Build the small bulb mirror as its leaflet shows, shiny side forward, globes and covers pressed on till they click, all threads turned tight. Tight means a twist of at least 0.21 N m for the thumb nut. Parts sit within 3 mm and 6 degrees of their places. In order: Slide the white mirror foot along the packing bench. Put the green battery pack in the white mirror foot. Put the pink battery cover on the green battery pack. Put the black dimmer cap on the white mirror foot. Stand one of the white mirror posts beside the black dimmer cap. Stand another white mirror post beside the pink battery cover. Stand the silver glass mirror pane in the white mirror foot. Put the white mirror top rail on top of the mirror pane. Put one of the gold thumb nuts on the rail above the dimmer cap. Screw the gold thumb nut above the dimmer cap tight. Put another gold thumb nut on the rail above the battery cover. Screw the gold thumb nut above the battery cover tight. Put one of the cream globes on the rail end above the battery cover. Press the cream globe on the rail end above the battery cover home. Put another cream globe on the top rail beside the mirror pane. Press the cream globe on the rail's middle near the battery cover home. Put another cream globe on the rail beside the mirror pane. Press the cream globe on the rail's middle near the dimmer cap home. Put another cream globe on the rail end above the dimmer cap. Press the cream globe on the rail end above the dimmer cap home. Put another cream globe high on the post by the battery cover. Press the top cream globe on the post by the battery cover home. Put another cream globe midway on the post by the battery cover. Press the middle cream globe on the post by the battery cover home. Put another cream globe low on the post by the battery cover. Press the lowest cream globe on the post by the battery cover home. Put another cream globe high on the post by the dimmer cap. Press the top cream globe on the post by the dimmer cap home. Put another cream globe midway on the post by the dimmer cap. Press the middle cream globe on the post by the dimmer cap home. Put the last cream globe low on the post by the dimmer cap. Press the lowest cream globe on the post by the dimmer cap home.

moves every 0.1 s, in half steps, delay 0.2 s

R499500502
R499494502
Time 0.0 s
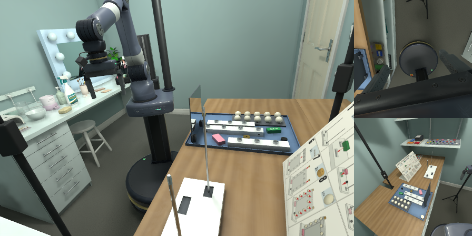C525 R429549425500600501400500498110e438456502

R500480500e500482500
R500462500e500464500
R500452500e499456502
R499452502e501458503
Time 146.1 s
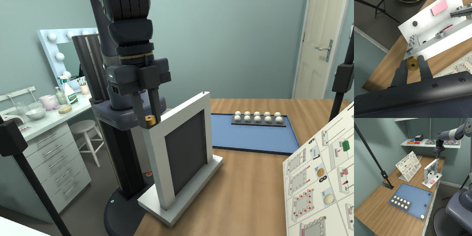C525 R481543343499600501579500561025e452454416

hold
hold
R498500501
R498500501500476500500
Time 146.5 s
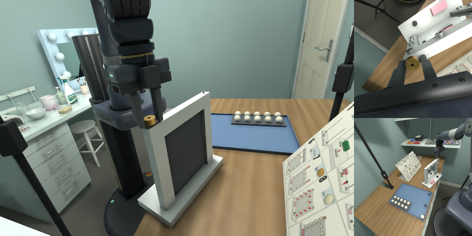C525 R482543343499600501580500561035e452453416

R498500501500430500500
R498498501500398500500
R498498501500390500500
R499498503500390500500
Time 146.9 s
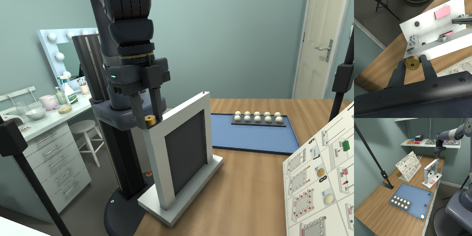C525 R482543343499600501562500578035e452454416

R499500503500390500500
R498498501500390500500
R498498501500388500500
R498498501500388500500
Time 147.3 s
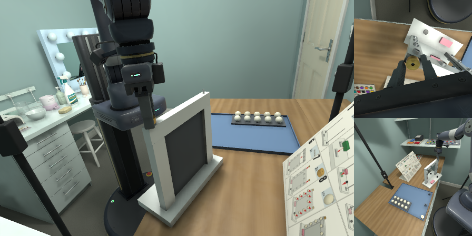C525 R482543343499600500484500599035e452453416

R499500503500388500500
R499500503500388500500
R499498503500390500500
R500498500500388500500
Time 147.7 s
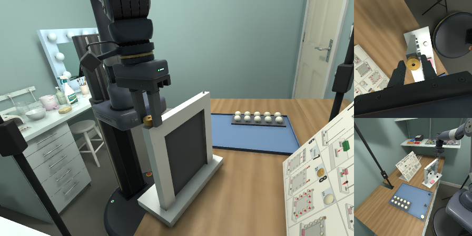C525 R482543343500600500415500552035e451453416

R500498500500390500500
R498500501500392500500
R498498501500390500500
R499498503500390500500
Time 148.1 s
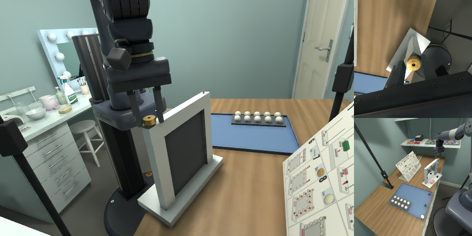C525 R482543343500600500404500471035e451453416

R499498503500388500500
R498500501500388500500
R498500501498390501500
R498498501498388501500
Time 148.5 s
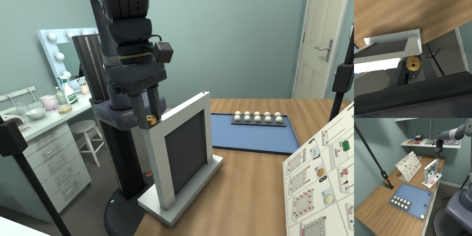C525 R482543343501600501458501409035e451453416

R499498503500388500500
R499500503500390500500
R498498501500390500500
R500498500500390500500
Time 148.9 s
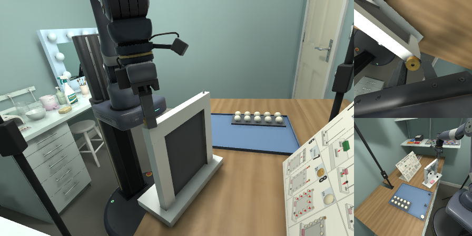C525 R482543343500600501540501408035e451453416

R500498500498390501500
R498498501498414501500
R499498503500458500500
R499500503500488500465
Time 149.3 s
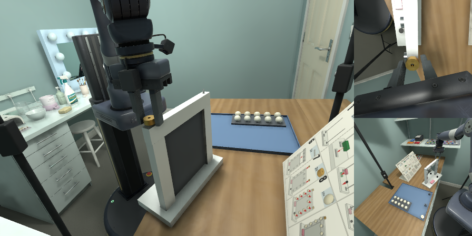C525 R482543343500600501595501468035e452454416

hold
R498498501
hold
hold
